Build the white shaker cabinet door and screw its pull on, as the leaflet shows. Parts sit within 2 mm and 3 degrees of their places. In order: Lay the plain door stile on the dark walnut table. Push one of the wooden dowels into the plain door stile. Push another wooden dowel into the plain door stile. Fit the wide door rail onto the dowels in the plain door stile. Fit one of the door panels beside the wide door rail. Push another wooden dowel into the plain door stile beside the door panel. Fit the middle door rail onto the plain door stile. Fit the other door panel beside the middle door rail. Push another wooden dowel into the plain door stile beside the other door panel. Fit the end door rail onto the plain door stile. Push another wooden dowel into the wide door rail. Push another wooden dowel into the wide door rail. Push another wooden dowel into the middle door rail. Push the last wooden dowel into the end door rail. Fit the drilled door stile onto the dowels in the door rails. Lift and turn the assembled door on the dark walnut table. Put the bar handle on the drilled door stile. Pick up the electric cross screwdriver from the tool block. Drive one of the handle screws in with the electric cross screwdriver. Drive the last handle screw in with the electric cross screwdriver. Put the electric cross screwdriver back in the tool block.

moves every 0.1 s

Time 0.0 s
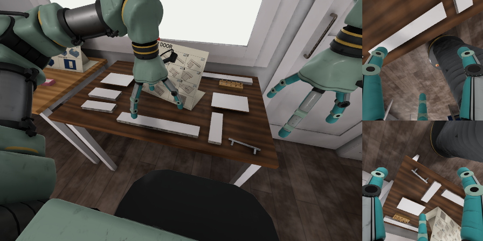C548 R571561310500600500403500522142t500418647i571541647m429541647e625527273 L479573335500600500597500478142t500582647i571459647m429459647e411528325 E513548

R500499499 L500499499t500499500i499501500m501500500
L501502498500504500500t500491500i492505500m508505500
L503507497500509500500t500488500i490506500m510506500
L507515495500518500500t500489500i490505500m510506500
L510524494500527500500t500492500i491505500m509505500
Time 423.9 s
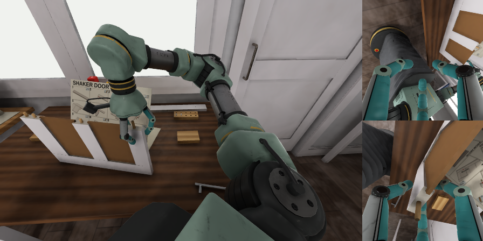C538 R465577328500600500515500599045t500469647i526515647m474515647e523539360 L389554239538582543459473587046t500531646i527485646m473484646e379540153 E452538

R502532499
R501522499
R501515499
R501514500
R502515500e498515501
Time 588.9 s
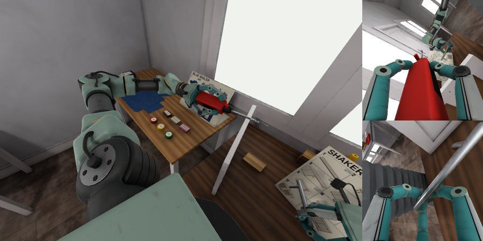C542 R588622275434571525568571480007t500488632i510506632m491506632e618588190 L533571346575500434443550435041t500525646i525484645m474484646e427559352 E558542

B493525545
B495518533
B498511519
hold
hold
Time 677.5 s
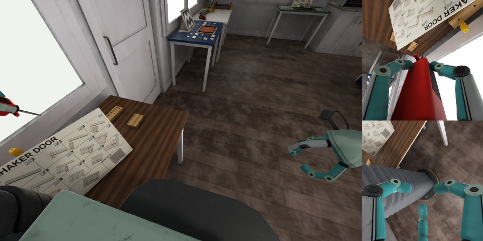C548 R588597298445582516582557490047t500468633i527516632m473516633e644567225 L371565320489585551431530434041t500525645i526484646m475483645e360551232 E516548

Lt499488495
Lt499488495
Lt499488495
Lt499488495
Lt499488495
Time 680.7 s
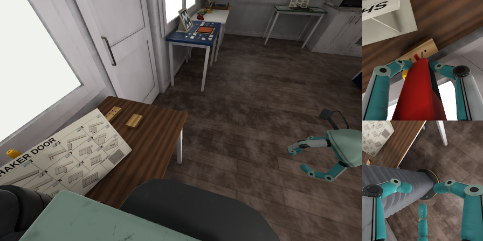C548 R588597299445582516582557490047t500468633i527516632m473516633e644567226 L314621300494600501468499405041t500525645i526484646m474484645e359554241 E516548

L474528500498500495500t499489495
L482519500499500496500t499489495
L489509499
hold
Lm531510485
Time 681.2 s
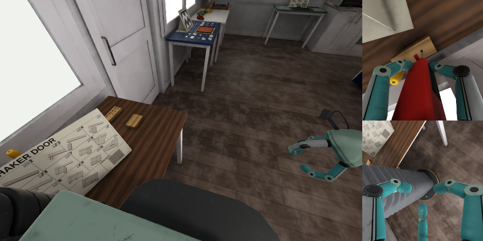C548 R588597298445582516582557490047t500468633i527516632m473516633e644567225 L308628300499600500468500405041t500524645i526484646m474484645e359557252 E516548

hold
hold
L501500500
L502503500501499501500
L502505500
L502505499502499501500
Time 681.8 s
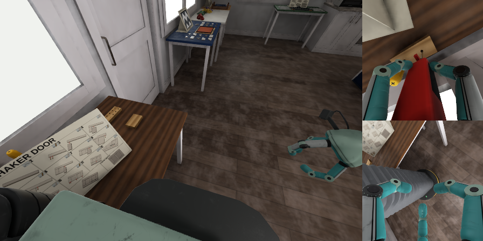C548 R588597298445582516582557490047t500468633i527516632m473516633e644567225 L308630301498600500468500405041t500524645i526483646m474483645e359558252 E516548

L501504499t499489496
L501504498t499489496
L501504498t499489496
L501504498
L501503499e501506501
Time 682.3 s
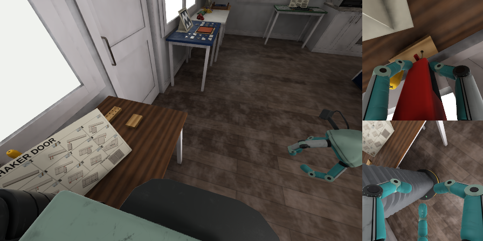C548 R588597298445582516582557490047t500468633i527516632m473516633e644567226 L308632301498600502469501405041t500525645i526484646m474483645e359559252 E516548

L501503499
hold
Li467510483m532510485
hold
Lt499489496
hold
Li467510482
Lt499489495
Lt499489495
L501500499i467510483
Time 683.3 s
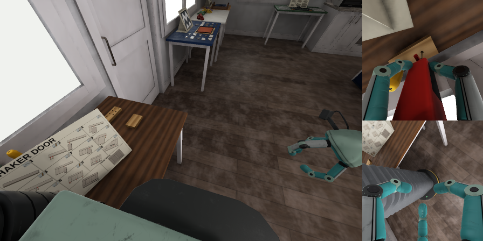C548 R588597298445582516582557490047t500468633i527516632m473516633e644567225 L308634301498600502469501405041t500524645i525483645m474483646e359561252 E516548

L501505499t499489496
L501512499t499490496
L501520499t499490496
L501525498t499489496
L501526498t499489496
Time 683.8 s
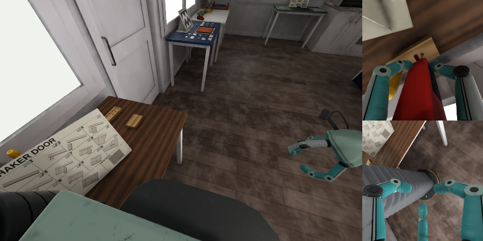C548 R588597298445582516582557490047t500468633i527516632m473516633e644567226 L308638301498600502469501405041t500524645i525483645m474483646e359563253 E516548

L501523498501501500500t499489496
L501517499t499489496
L501510499
hold
L501500499500500500500t499490495
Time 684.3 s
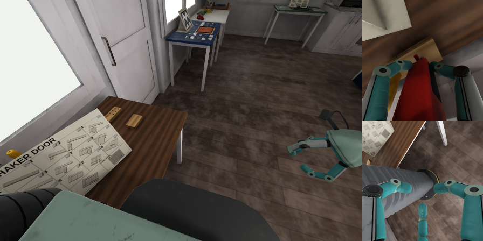C548 R588597298445582516582557490047t500468633i527516632m473516633e644567225 L308647301498600502468502405041t500524646i525483645m474483646e360566255 E516548

Lt499490496m532509485
Lt499490496
Lt499490496i468510483
L500498499t499490496
Lt499490496
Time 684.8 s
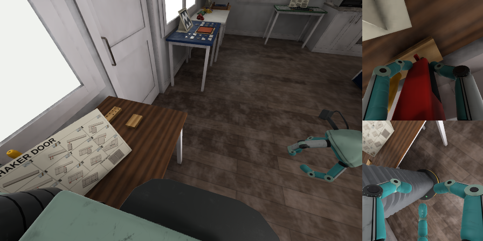C548 R588597299445582516582557490047t500468633i527516632m473516633e644567226 L308647301498600502468501405041t500524645i525483645m474483645e359566256 E516548

Lt499490496
Lt499490496
L501497499t499490496
Lt499490496
Lt499490496
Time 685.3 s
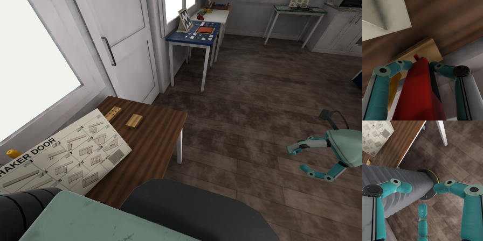C548 R588597298445582516582557490047t500468633i527516632m473516633e644567226 L308647301498600502468501405041t500524645i525483645m474483646e360566256 E516548

Lt499490496
Lt499490496i469512484m531511485
L501498499t500495498i484506494m515505495
Lt500501500i500500501m500500501
Lt500501500i501499500m499499500
Lt500502500i502498500m498498500
Lt500503500i502498499m498498499
Lt500512500i507496500m493496500
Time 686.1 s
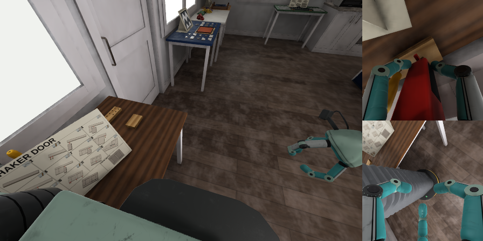C548 R588597298445582516582557490047t500468633i527516632m473516633e644567226 L308647301498600502468501405047t500527646i528482646m471482646e360566256 E516548

Lt500517500i513493500m487493500
Lt500514501i510495501m491496501
Lt500508501i505498501
hold
Li500501500
Lt500501500
hold
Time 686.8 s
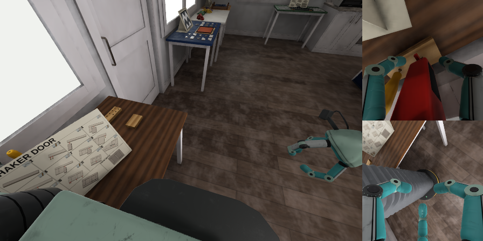C548 R588597298445582516582557490047t500468633i527516632m473516633e644567226 L308647301498600502468501405075t500545647i539477647m461477647e360566256 E516548

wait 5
L500495498
L501490497
L501478497
L501464498
L501447498
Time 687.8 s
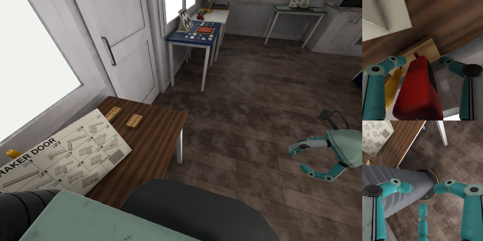C548 R588597298445582516582557490047t500468633i527516632m473516633e644567225 L308642300498600502468501405075t500545647i539477647m461477647e359564254 E516548

L501433499
L506426499e498471483
L514423499501501502500
L527426499502502504500
L539430499504503506500
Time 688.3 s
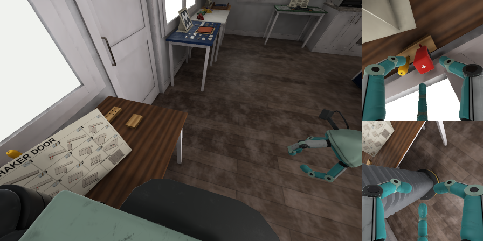C548 R588597298445582516582557490047t500468633i527516632m473516633e644567226 L311615301497600503467502406075t500545647i539477647m461477647e358552245 E516548

L550435499505503508500e505480454
L557440499506504508500
L563446500505505508500
L567453500505506507500
L571460502505507506500
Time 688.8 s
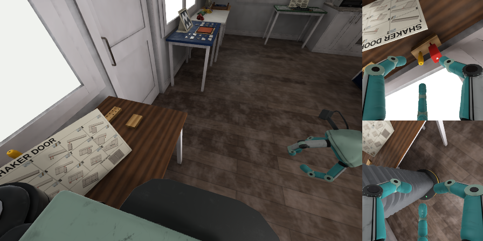C548 R588597299445582516582557490047t500468633i527516632m473516633e644567226 L332592302486598510461504408075t500545647i539477647m461477647e360545229 E516548

L574467502505508505500e504496485
L576472503505508504500e502498493
L576475502504508504500e500499502
L568479502504508503500
L556483502503507502500
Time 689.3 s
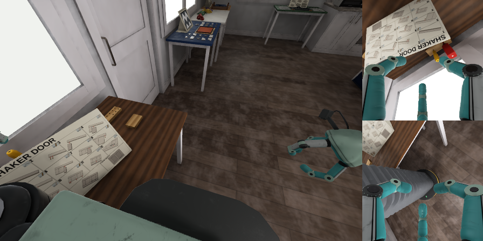C548 R588597299445582516582557490047t500468633i527516632m473516633e644567226 L357581303480597517453506412075t500545647i539477647m461477647e361543226 E516548

L538489501
L522493500
hold
hold
hold
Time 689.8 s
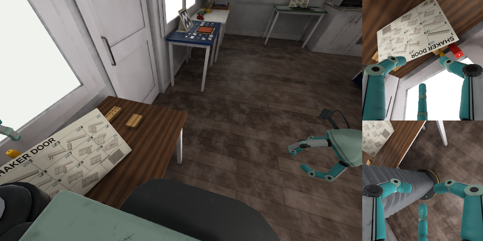C548 R588597299445582516582557490047t500468633i527516632m473516633e644567226 L370578304480596520448507415075t500545647i539477647m461477647e361542228 E516548

hold
hold
hold
L499499500
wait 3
L500499499
hold
hold
E508500
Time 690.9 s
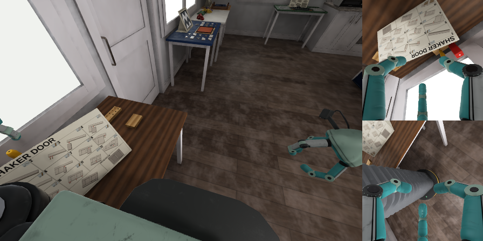C548 R588597299445582516582557490047t500468633i527516632m473516633e644567226 L370578305480596520448507415075t500545647i539477647m461477647e361542229 E516548

E529499
E561497
E596496
E626494
E646493
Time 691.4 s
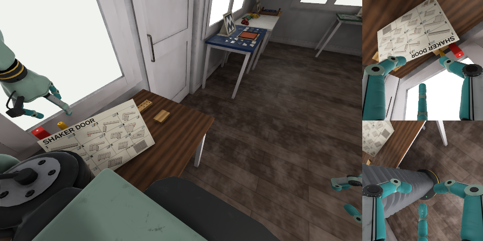C547 R602597275451582529577557470047t500468633i527516632m473516633e638567190 L392578335486596525429507430075t500545647i539477647m461477647e365542263 E531548

E655493
E651493
E635494
E608495
L499499499 E573497
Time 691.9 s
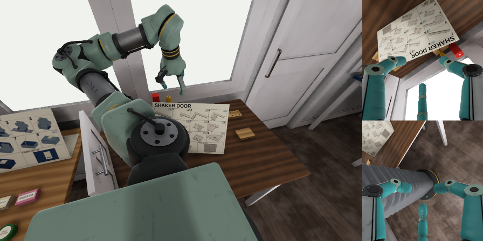C545 R603598187487582556532557424047t500468633i527516632m473516633e567568102 L502579380508596527400507503075t500545647i539477647m461477647e431543350 E577545

hold
hold
hold
hold
hold
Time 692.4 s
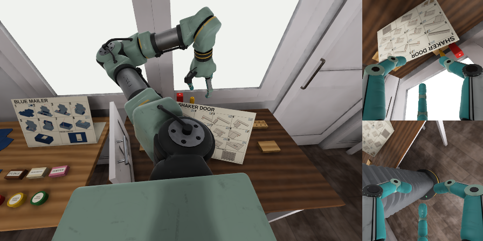C545 R596598173495582557521557420047t500468633i527516632m473516633e549568094 L522579378512596526402507517075t500545647i539477647m461477647e448543358 E585545

hold
hold
hold
hold
hold
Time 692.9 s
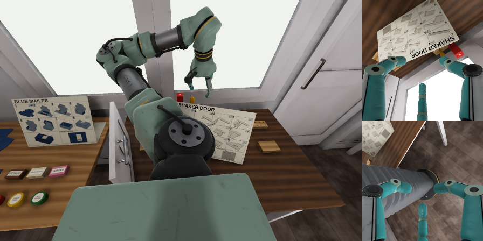C545 R596598173495582557521557420047t500468633i527516632m473516633e549568094 L523579378512596526402507517075t500545647i539477647m461477647e448543358 E585545

done
